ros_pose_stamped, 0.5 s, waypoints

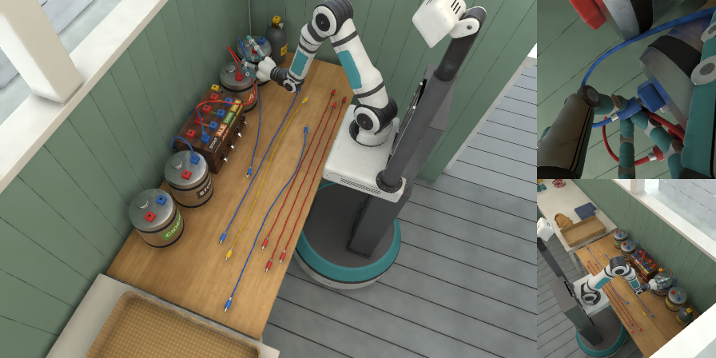R 654 -205 229, 97 -24 -9, 24 97 0, 12, tips 0 -14 143, 113 -36 129, 6 13 143, -8 12 143, -98 -32 140. Base. Camera 65 958 1395, 20 -47 -86, -92 -38 0
pose: {position: {x: 0.6544, y: -0.2054, z: 0.2294}, orientation: {x: 0.090, y: 0.734, z: -0.081, w: 0.668}}
gripper: {position: 0.0125}
thumb: {thumb_x: 0.0000, thumb_y: -0.0137, thumb_z: 0.1426}
index: {index_x: 0.1135, index_y: -0.0361, index_z: 0.1286}
middle: {middle_x: 0.0056, middle_y: 0.0129, middle_z: 0.1428}
ring: {ring_x: -0.0083, ring_y: 0.0124, ring_z: 0.1429}
little: {little_x: -0.0982, little_y: -0.0316, little_z: 0.1403}
base: {forward: 0.0000, left: 0.0000, turn_left: 0.000}

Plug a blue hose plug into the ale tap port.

pose: {position: {x: 0.6535, y: -0.2040, z: 0.2236}, orientation: {x: 0.082, y: 0.725, z: -0.091, w: 0.677}}
gripper: {position: 0.0000}
thumb: {thumb_x: 0.0000, thumb_y: 0.0138, thumb_z: 0.1198}
index: {index_x: 0.1162, index_y: -0.0378, index_z: 0.1253}
middle: {middle_x: -0.0035, middle_y: -0.0091, middle_z: 0.1268}
ring: {ring_x: 0.0055, ring_y: -0.0095, ring_z: 0.1243}
little: {little_x: -0.0982, little_y: -0.0315, little_z: 0.1404}
base: {forward: 0.0000, left: -0.0001, turn_left: 0.000}
